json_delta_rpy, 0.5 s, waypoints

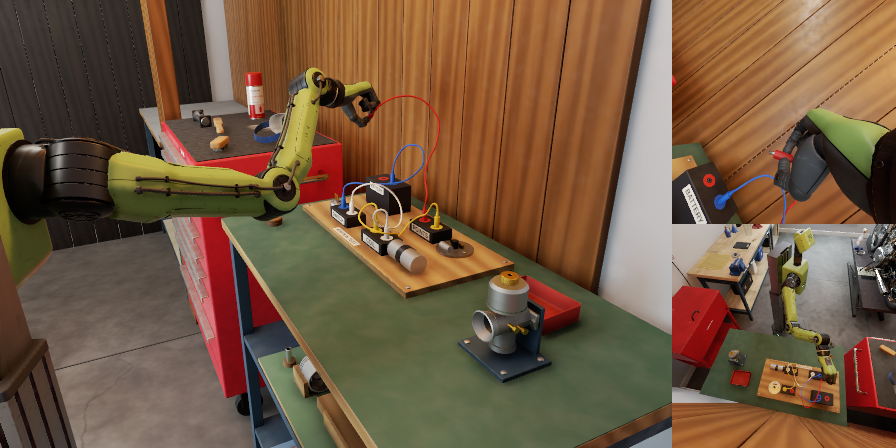R 592 -675 268, 20 -57 -79, 66 -52 54, 1, tips 18 36 105, 18 58 107, 6 45 62, -11 43 55. Base. Camera -688 -507 518, 92 -5 -38, -7 -100 -3

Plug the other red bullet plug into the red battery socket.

{"arm": {"position": {"x": -1.3, "y": -0.3, "z": 0.5}, "rotation": {"roll": 0.0, "pitch": -0.1, "yaw": 0.0}, "grip": 0.00, "thumb": {"thumb_x": 0.6, "thumb_y": 4.7, "thumb_z": -2.4}, "index": {"index_x": 0.6, "index_y": -4.8, "index_z": -2.7}, "middle": {"middle_x": 0.0, "middle_y": 0.0, "middle_z": -0.1}, "ring": {"ring_x": 0.0, "ring_y": 0.0, "ring_z": -0.1}}, "base": {"forward": 77.7, "left": 0.0, "turn_left": 0.1}}
